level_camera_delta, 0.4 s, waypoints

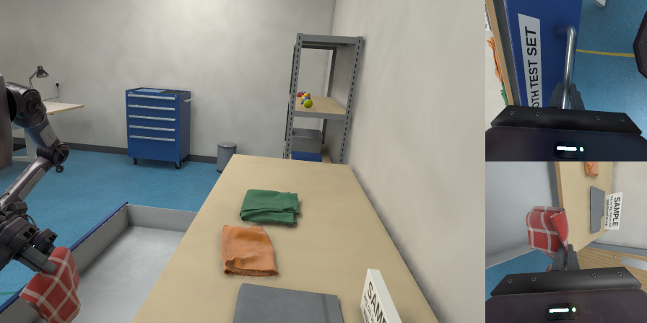R -403 473 636, 77 63 0, 63 -77 -10, 5. L -585 718 1009, 79 60 -12, -60 80 8, 14. Base. Camera 1417, 2 29 96, 100 -6 0

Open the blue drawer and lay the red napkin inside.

R499500500500500500495 L482499506501498500486 B500500500
